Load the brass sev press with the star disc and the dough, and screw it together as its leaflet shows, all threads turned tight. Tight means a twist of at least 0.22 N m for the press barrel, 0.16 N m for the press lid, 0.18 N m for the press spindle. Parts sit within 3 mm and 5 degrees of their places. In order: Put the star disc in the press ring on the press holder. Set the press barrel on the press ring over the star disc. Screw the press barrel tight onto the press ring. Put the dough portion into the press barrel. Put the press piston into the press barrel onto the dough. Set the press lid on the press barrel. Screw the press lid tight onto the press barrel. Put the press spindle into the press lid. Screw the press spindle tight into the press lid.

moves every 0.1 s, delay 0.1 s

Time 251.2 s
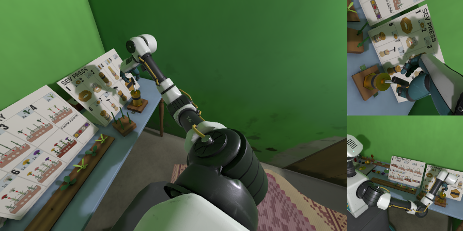C548 R449603404499595531402505483032t515523625i524570625m506571625r490540566l479539559e516594342 E444547

R502506500
hold
hold
R502501501498512500500t500501499i500499500m500498500
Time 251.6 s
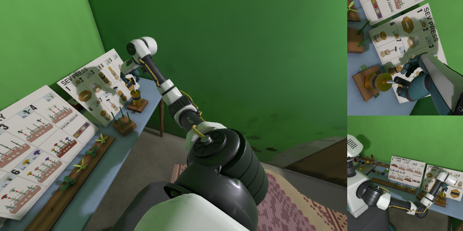C548 R449604404499595530401505483032t515523625i524570625m506571625r490540566l479539559e517595341 E444547

R501502502495525500500
R499501502491538502500t500501500
R499501503489546504500
R500500504488550507500
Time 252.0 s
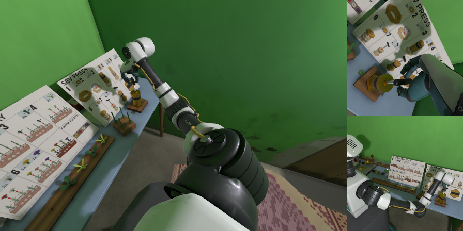C548 R448605404507597523401504513030t515524624i524569625m506569625r490540566l479539559e514597339 E444547

R502501504488551510500
R504501504489552513500
R504501503491552515500
R505501502494553517500t502502499
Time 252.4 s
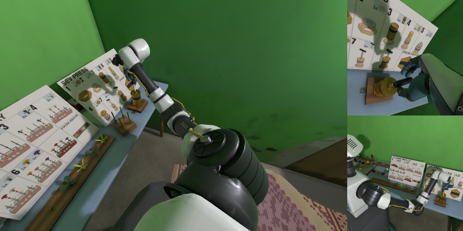C548 R448604405502600502433500574031t514524625i524569625m506569625r490540566l479539559e510600336 E444547

R505502501497552517500
R505502500500552515500
R504502500502552513500
R503502499504552510500t500503500i500499500m500498500
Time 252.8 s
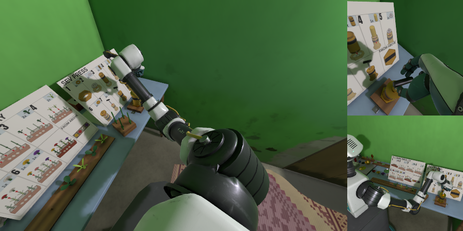C548 R448604405478597506509496600030t515524624i524569625m507569625r490540566l479539559e505605330 E444547

R502502499505552507500t501507499i500497500m500496499r500500498l500500499
R501502498504552504500t501512498i499495499m500494498r500500497l500500497
R500501499502551502500t501510498i500497499m499496498l501500497
R500500500500543500500t500506499i500498500m499496499r500500497
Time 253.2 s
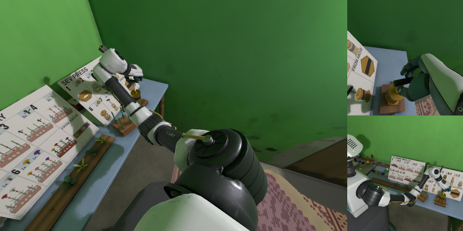C548 R449605406479594525567495575025t515527624i523566625m507567625r490540564l478540558e489604323 E444547

R501500500499532499500t500502500m500498500r500500497l501501498
R503500500499518499500t501500500i500501500m500499500l500500498
Rt501500500r500501498l500501499
R503501500500501500500t501499500i500502500r500501500
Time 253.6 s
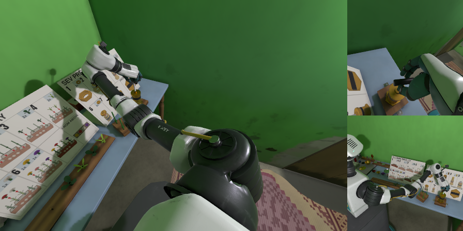C548 R449604406493594532593495536023t514528624i523565625m506566625r490540561l479540555e478592324 E444547

Rm500500501r500501501l500500501
Rr500500502l500499502
R502501500500496500500m500501500r500500501l500500501
R502501500500488501500t500501500i500499500m500500499r500500499l500501499
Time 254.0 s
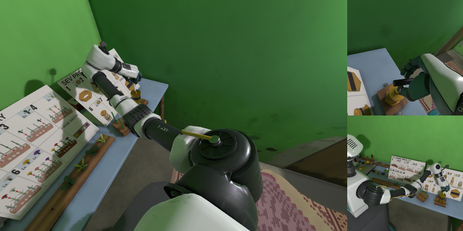C548 R449604406493594532593494536025t515527624i523567625m506566626r490541562l478540556e477592324 E444547

R503499500500477501500t500498500i500502500m500502499
R504494500500464501500t500496500m500503500r500499500l501500500
R504490501499455500500i500503500m500503500r500500502l500500502
R503488502497447497500m500502500r500500502
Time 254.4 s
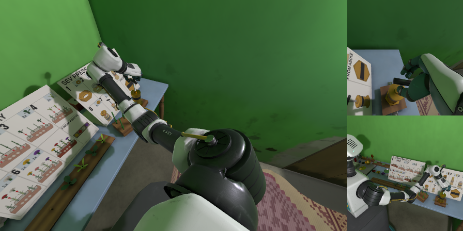C548 R449603406481594527573495568029t515525624i523568625m506569625r490540561l479541555e484600323 E444547

R502488503496443493500r500500503l500500502
R501491502496441490500i500501500
R499495501497441486500i500501501r500500502
R499498500499441483500r500500502l500499501
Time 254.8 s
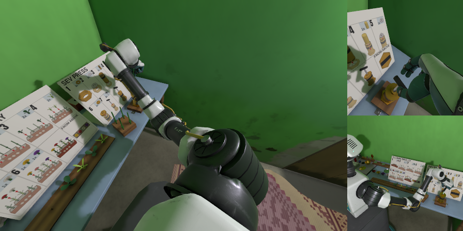C548 R448598405480598504502496600032t515523624i523570625m506570625r490540565l478541557e500603330 E444547

R499501499503441482500
R500502498507441483500
R500502497511441484500l501500501
R502502497514441487500
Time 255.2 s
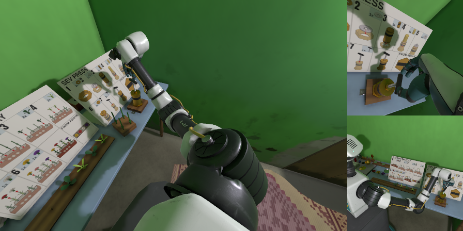C548 R448598405501600501435500576032t515523624i523570626m506570625r490540566l478540558e507598337 E444547

R504503496514442491500
R506505497513441495500l500499501
R507507498511441499500
R508510500508443501500
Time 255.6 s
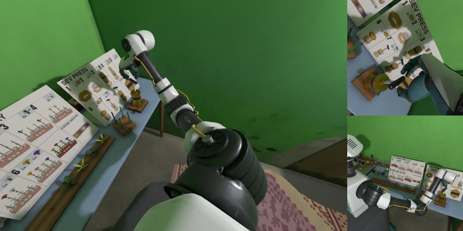C548 R449599404503596528400505494032t515523624i523570626m506570625r490540566l479539559e513594341 E444547

R508513501504447502500
R506514502501457502500
R503514501500470501500
R502511500500492500500
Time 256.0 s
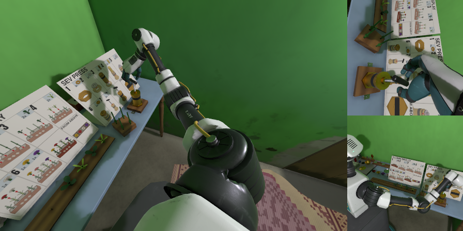C548 R450603404481594528426505433032t515523624i523570626m506570625r490540566l479539560e512586345 E444547

R501506499500514500500
R500503499499534499500
R499501499497547499500
R497501500494554500500
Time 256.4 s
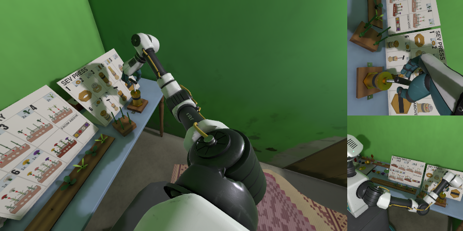C548 R449605404490595531412506454032t515523624i523570626m506570625r490540566l479539560e515589344 E444547

R496501501491557501500
R497500503488557503500
R499500504486558506500m500500501
R501501504486558510500
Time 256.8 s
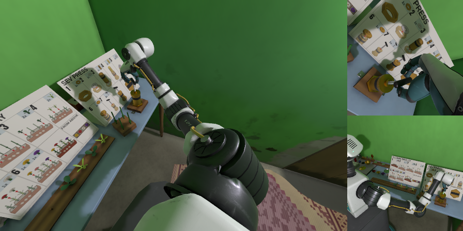C548 R448605404508598518404503529033t515522624i523570626m506570625r490540566l479539560e514597339 E444547

R503501504487557513500t501501501
R504501503489557516500
R505501502492558518500
R505502501497558518500t501502500
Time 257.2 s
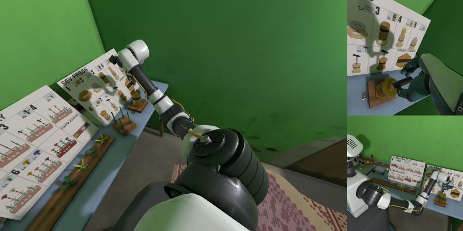C548 R448605405494600498454499589034t514522625i523570626m506571626r490540566l479539560e509601335 E444547

R505503500500557517500
R504503499503558514500m500499499
R503503498504558510500
R501502498504556506500t502502499
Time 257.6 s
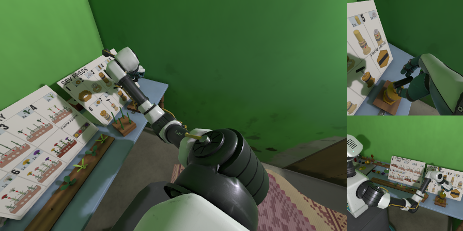C548 R448605406475596510524496597034t514522625i523570626m506571626r490540566l479539560e501607328 E444547

R500502499503554503500
R500501499501547501500t502502499
R501501499499538499500
R502500499499521499500
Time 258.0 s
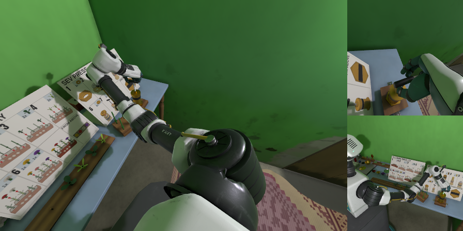C548 R449605406487594532586495550033t515523624i523570626m506570625r490540566l479539560e483599323 E444547

R502500500500501500500
R504498500500481500500
R504494501499465500500
R504490501498454499500t499500500
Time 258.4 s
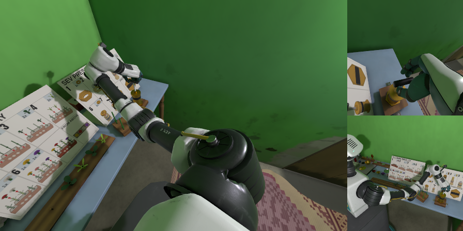C548 R449604406486594531583495555032t516524624i523570626m506570625r490540566l479539560e481597323 E444547

R503488502497447497500
R502489502496443494500t499499500
R500492502495441490500
R499495501496441486500
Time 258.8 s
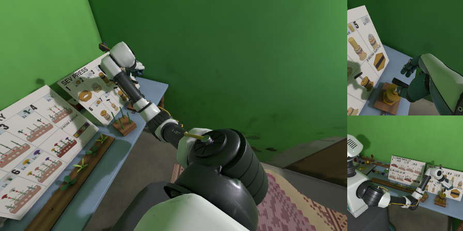C548 R448599406476597510524495597032t515524624i523570626m506570625r490540566l479539560e496604328 E444547

R499498500500440483500
R499500499503440482500
R500502498507441483500
R500502497511441485500
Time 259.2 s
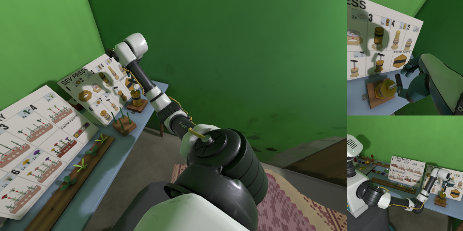C548 R448598405499600500443500582032t515523624i523570626m506570625r490540566l479539560e506599336 E444547

R502503496514441488500
R504503496514441491500
R506505497513441495500
R507507499512441498500
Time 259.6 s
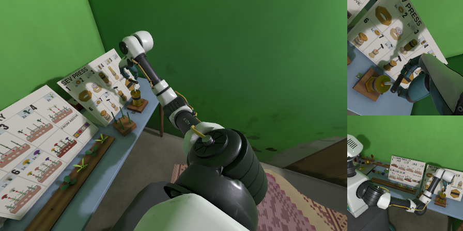C548 R448599404507597523401504514032t515523624i523570626m506570625r490540566l479539560e512595340 E444547

R507510500508444501500
R507512501504448502500
R506514501501457502500
R504514501500469501500
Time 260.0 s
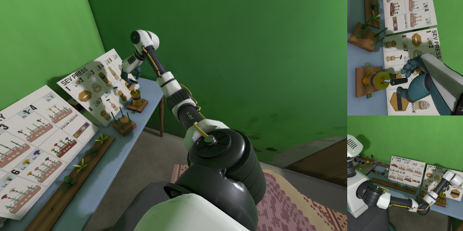C548 R450602404485594531418506443032t515523624i523570626m506570625r490540566l479539560e514588344 E444547

R502510501499482500500
R502505500
hold
hold
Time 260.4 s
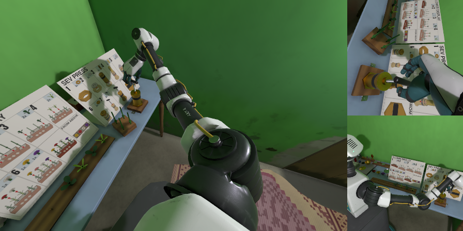C548 R450605404478594526433505426032t515523624i523570626m506570625r490540566l479539560e509582346 E444547

hold
R501502500501512500500
R500502499501525500500
R500502498499539500500
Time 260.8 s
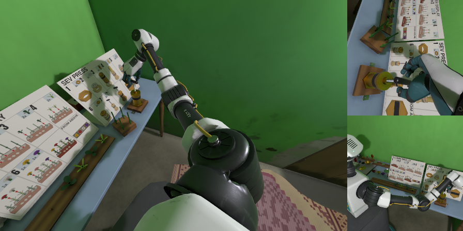C548 R450605404480594527429505430032t515523624i523570626m506570625r490540566l479539560e510584345 E444547

R498501499497548500500
R497501500493555500500
R496501502490557501500
R498501503487557504500
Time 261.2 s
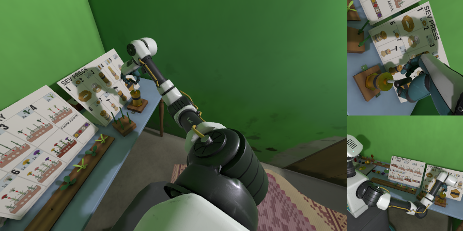C548 R449605404503596528400504495033t515523624i523570626m506571625r490540566l479539560e517595341 E444547

R500501504486557507500
R502501504486557511500t500501501m500500501
R503500504487558514500
R504501503490558517500
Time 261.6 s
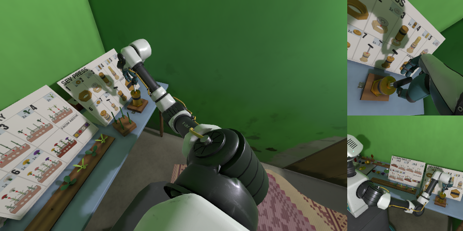C548 R448605405504600504426500567034t515522625i523570626m506571626r490540566l479539560e511600337 E444547

R505502502493557518500
R505503501497557518500t501502500
R504502500501558516500t501502499m499499499
R504502499503558513500
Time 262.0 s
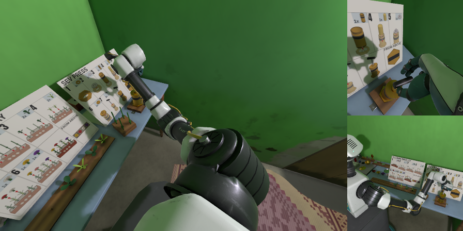C548 R448605405480598503497496600034t514522625i523570626m507571626r490540566l479539560e507605332 E444547

R502502498504557510500
R501502499504556506500
R500502499503553502500m500499500
R500501499501545500500t502502500
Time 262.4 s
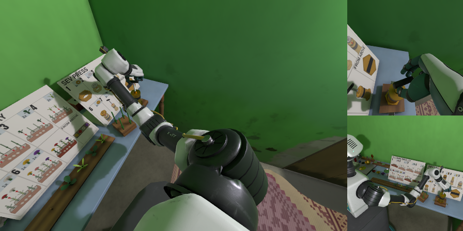C548 R449605406479594526569495572033t514523624i523570626m506571625r490540566l479539560e491605324 E444547

R500501499499536499500m501500500
R502501500499517499500
R503500500500496500500t502501500
R504497500500476501500
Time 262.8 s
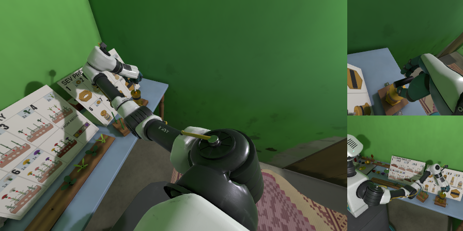C548 R449605406491594532591494541032t515524624i523570626m507571625r490540566l479539560e479594324 E444547

R504493501499462500500t501500500
R503490502498454499500t499499500
R503488502497447496500
R502489502496443493500
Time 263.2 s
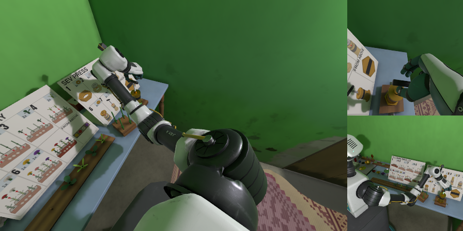C548 R449602406477595522557495582032t516524624i523570626m507571625r490540566l479539560e489603324 E444547

R500492502495441489500
R499496501497440485500
R498499500500440483500
R499501498504441482500
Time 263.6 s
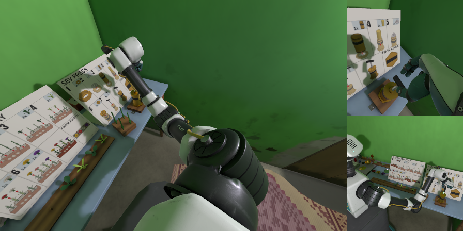C548 R448599405487599500478497597032t515523624i523570626m507571625r490540566l479539560e503602333 E444547

R500501498508441483500
R501502497511441485500
R503503496513441488500
R504503496514441492500
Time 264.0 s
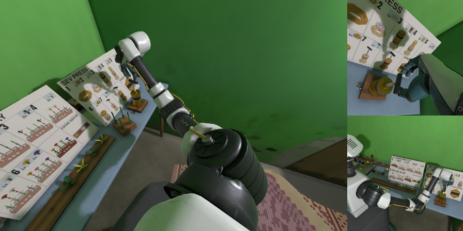C548 R448599404508599511413502549032t515523624i523570626m507571625r490540566l479539560e509597338 E444547

R506505497514440496500
R507508499511442499500
R508511500507444501500
R506513501503448502500
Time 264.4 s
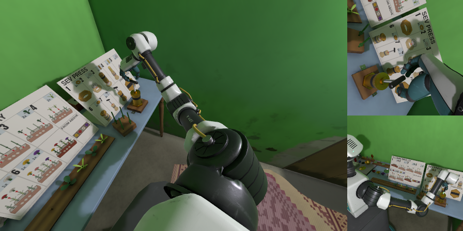C548 R449600404496595532404506471032t515523624i523570626m507571625r490540566l479539560e516592342 E444547

R505514501501459501500
R503514501500474501500
R502510500500497500500
R501505499500518500500
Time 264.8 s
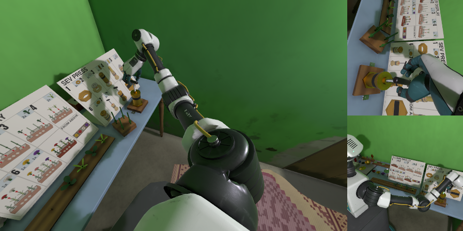C548 R450605404480594527429505429032t515523624i523570626m507571625r490540566l479539560e511584345 E444547

R500502498499537499500
R499501499497549499500
R497501500493554500500
R496501502490556502500
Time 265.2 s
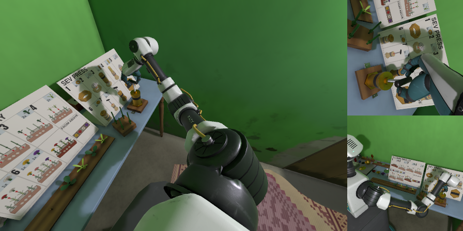C548 R449606404498595531403506475033t515523624i523570626m507571625r490540566l479539560e517593342 E444547

R497500503487558504500
R499500504486558507500m499499500
R502500504486557511500
R503501504488557514500
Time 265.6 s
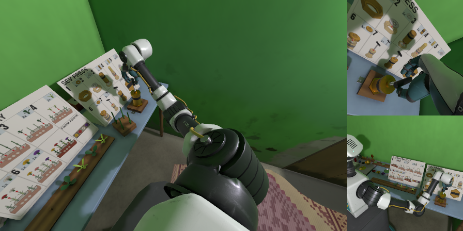C548 R448606404507599510414501551034t515522624i523570626m506571625r490540566l479539560e512599338 E444547

R504501503490558517500t501502500
R505502503493558518500m500499500
R505502501497557518500
R505502500501558516500
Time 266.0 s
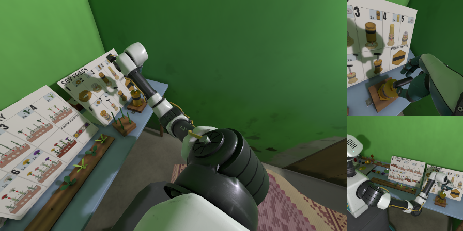C548 R448605405486599499477497597034t515522625i523570626m506571625r490540566l479539560e508603333 E444547

R504502499503558513500t501502500
R503503498504558510500
R501503498504556506500
R500502499503553502500t501503499
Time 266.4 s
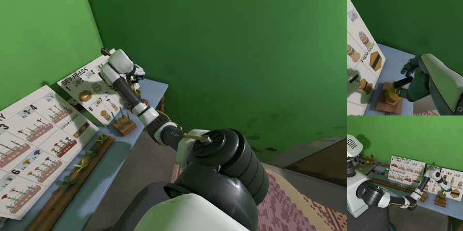C548 R449605406476595521555495584033t515522625i523570626m506571625r490540566l479539560e496607325 E444547

R500501499501545500500
R500501500499536499500
R502501500499517499500
R503500500500497500500
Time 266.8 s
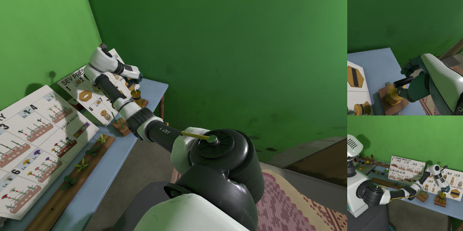C548 R449606406491594532591495540032t515524624i523570626m506570625r490540566l479539560e480596323 E444547

R504497500500476500500t501501500
R504492501499462500500
R504490501498453499500t500499501
R503489502496446497500
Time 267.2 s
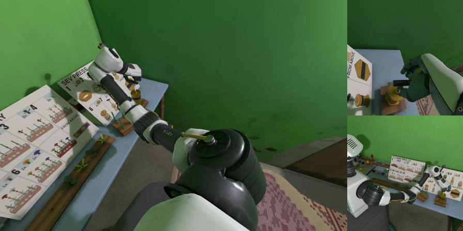C548 R449603406481594527571495570031t515525624i523570626m506570625r490540566l479539560e485601323 E444547

R501489502495443493500
R500492502496441489500
R499496501498440485500
R499499500500441483500
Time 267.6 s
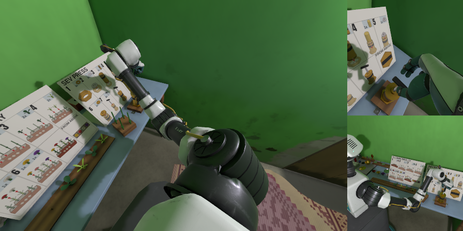C548 R448599406478597506509496600032t515524625i523570626m506570625r490540566l479539560e501604331 E444547

R499500499504441482500
R499502497508441483500
R501502496511441484500
R503503496514441488500
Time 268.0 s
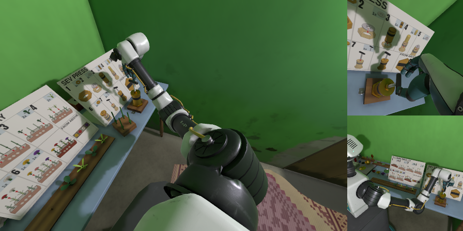C548 R448599404505600505425500566032t515524625i523570626m506570625r490540566l479539560e508598337 E444547

R505503497514441492500
R506506497513440496500
R507508499510442499500
R507511500507444501500
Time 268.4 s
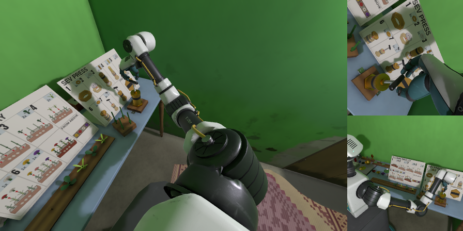C548 R449600404502596529401505490032t515524625i523570626m506570625r490540566l479539560e514594341 E444547

R506512501503449502500
R505514501501460502500
R503514501500471501500
R503509501500485500500
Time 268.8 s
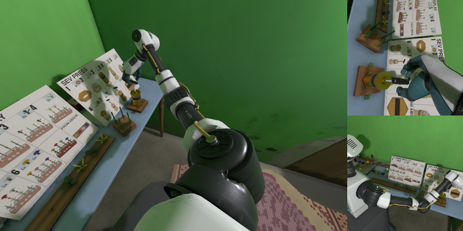C548 R450605404481594528427505432032t515524625i523570626m506570625r490540566l479539560e512586345 E444547

R502504500
hold
hold
hold
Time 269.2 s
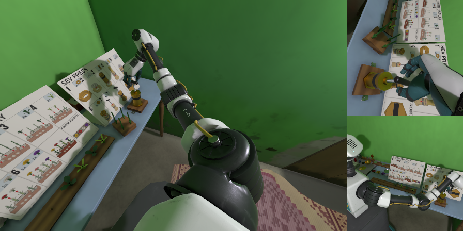C548 R450606404478594527433505426032t515524625i523570626m506570625r490540566l479539560e509583345 E444547

R501502500500512500500
R500502499499525500500
R500502498498539499500
R498501498497548499500
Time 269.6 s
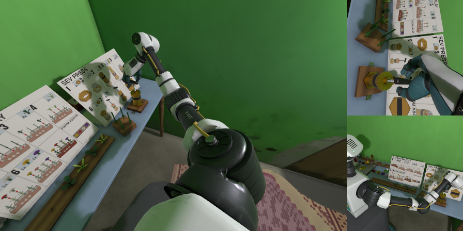C548 R450606404486594530418505443032t515524625i523570626m506570625r490540566l479539560e513587344 E444547

R497501500494554500500
R497501502491557501500
R498500504487557504500
R499500504486558507500
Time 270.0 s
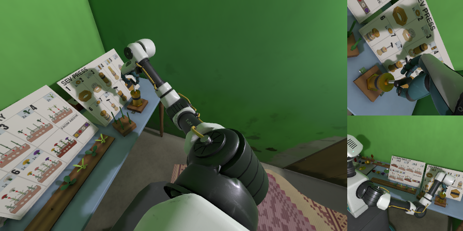C548 R449606404507597523401504514033t515523625i523570626m506571625r490540566l479539560e515597340 E444547

R501500504486558511500
R503501504487558514500t500500499
R504501503490558517500
R505502502494557518500
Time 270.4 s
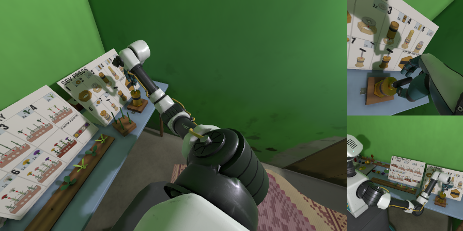C548 R448606405499600500441500581033t515523625i523570626m506571625r490540566l479539560e510601336 E444547

R505503501498557517500
R505502500501557516500t500501500
R504503499503557513500
R503503498504557510500t501502500
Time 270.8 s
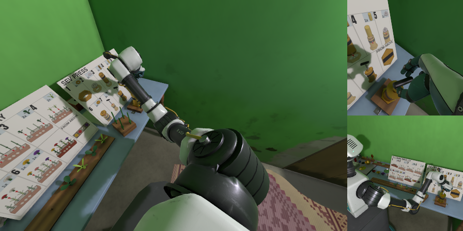C548 R449606406476597508517496598034t514522624i523570626m506571625r490540566l479539560e504606329 E444547

R501503498504556506500
R500502498503554502500m501500499
R500501499501546500500
R500501500499536499500t501502500
